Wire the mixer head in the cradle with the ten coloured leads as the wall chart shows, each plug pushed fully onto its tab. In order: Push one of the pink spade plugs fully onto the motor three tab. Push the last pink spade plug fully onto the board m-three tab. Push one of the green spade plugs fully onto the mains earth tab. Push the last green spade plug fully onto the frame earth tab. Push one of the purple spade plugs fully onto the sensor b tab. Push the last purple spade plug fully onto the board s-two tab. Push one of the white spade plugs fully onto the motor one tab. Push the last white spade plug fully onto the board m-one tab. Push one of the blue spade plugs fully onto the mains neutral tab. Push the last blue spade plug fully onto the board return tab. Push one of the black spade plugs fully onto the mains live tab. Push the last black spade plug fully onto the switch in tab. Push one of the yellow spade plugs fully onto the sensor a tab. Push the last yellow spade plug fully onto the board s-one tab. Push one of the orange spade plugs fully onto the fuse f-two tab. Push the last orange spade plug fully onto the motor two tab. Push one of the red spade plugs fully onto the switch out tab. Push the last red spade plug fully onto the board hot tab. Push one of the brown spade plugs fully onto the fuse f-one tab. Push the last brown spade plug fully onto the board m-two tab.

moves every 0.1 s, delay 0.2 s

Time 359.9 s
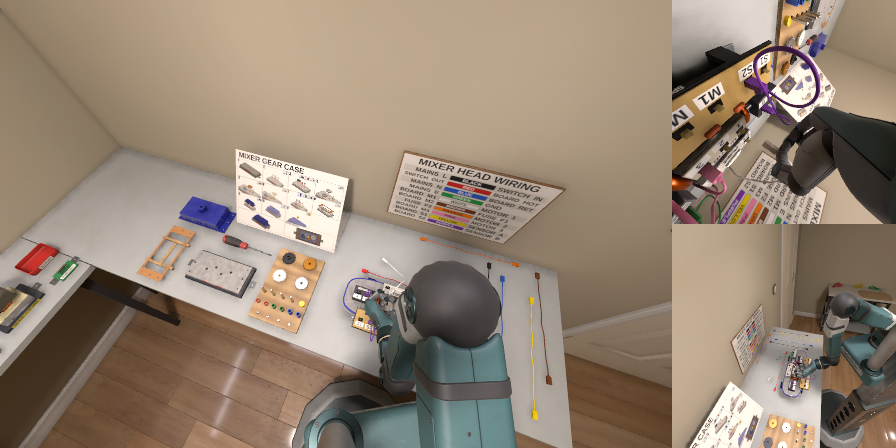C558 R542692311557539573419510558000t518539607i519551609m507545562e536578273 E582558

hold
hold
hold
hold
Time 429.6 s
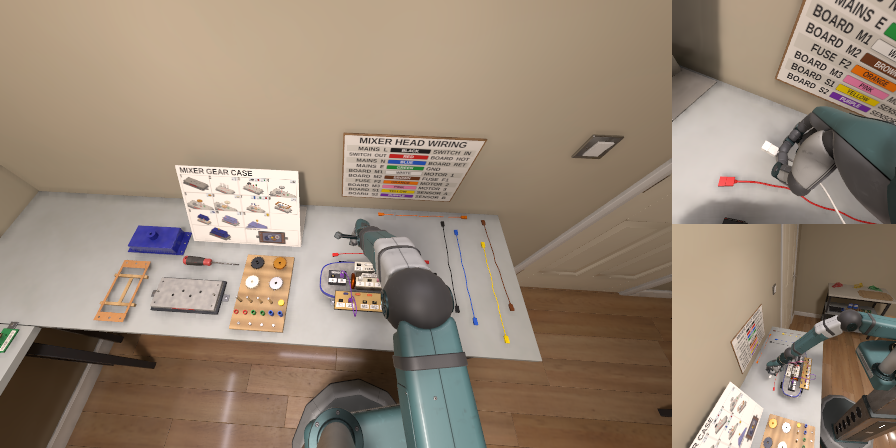C558 R518714369471596500531509595000t518539607i519551608m506545562e533598279 E582558

hold
R500493499t503523484
R500483497t503523483i504480484
R499470495i505480483
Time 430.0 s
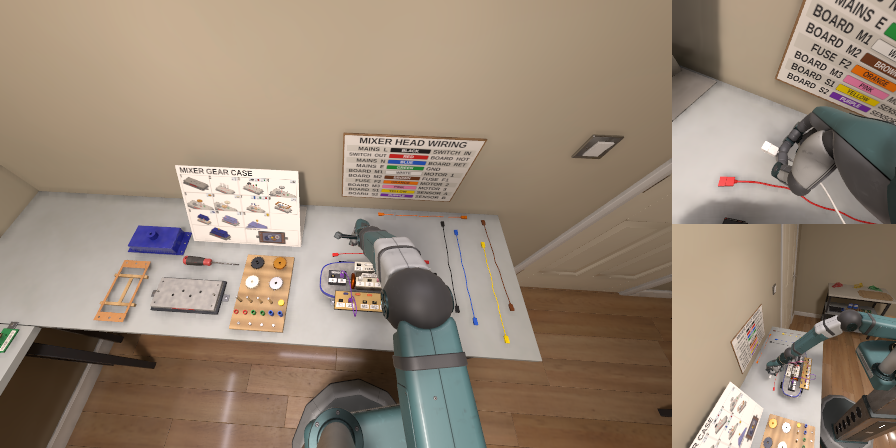C558 R518714369471596500531509595000t518539607i519551608m506545562e533598279 E582558

R499458493t504524482
R499449491501498499500t504524481i505479482
R498446488502496498500t504526480i505478481
R496451482504490493500t505528477i506476478
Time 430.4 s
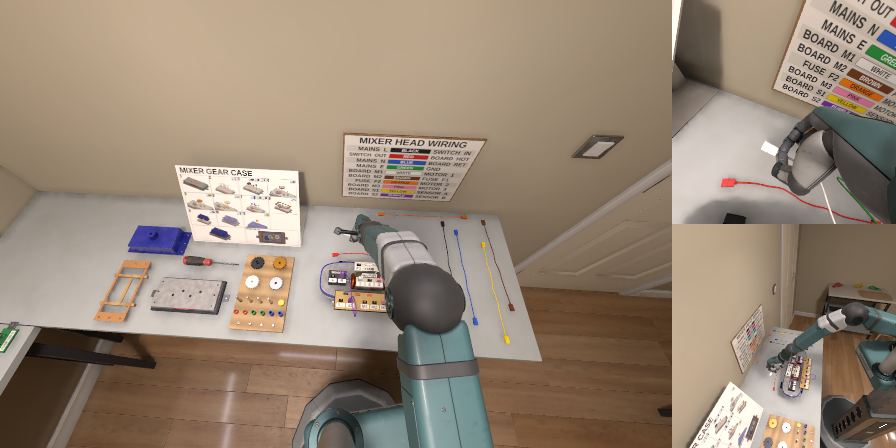C558 R518702367471596501531509595000t518540607i519551608m506545562e533587276 E582558

R494462475508481488500
R493477471510477484500
R492489471511475482500
R492496473512476481500
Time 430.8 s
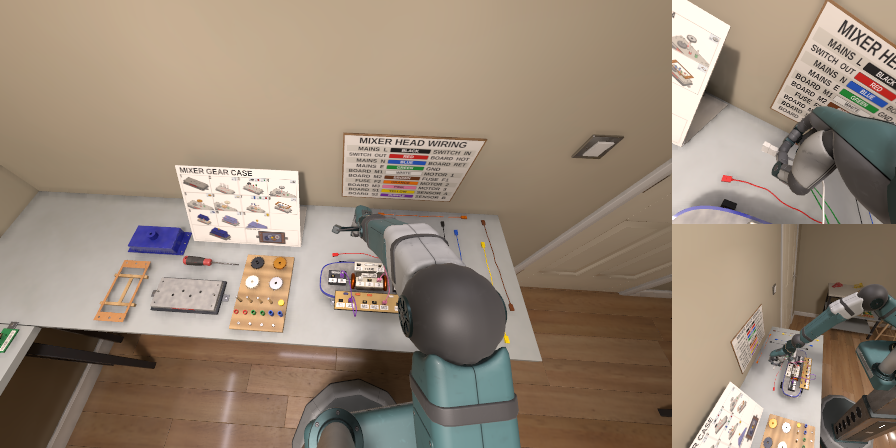C558 R517681358483598506512496599000t518540607i519551608m506545562e532565265 E582558

R492499473512477481500
R492499472513477480500
R492499472513478479500
R493500471513479479500
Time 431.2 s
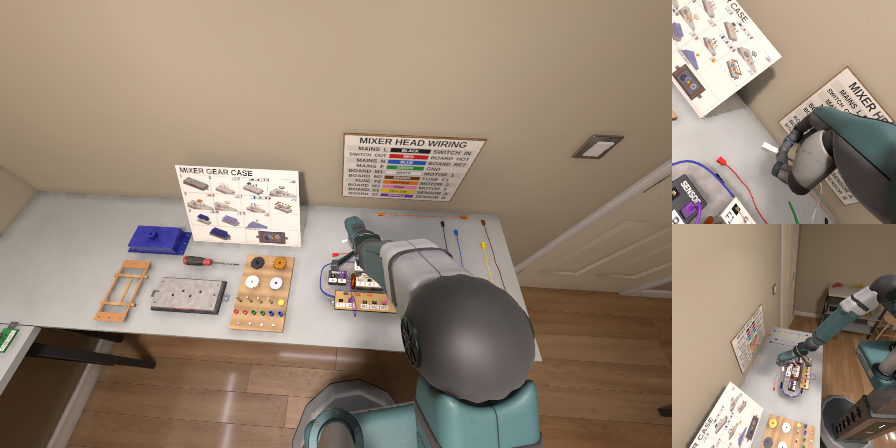C558 R515679348504598519478482596000t518540607i519551608m506545562e530560261 E582558

R494500471514480479500
R498501470514481478500
R503502469515482477500
R508503468516484476500
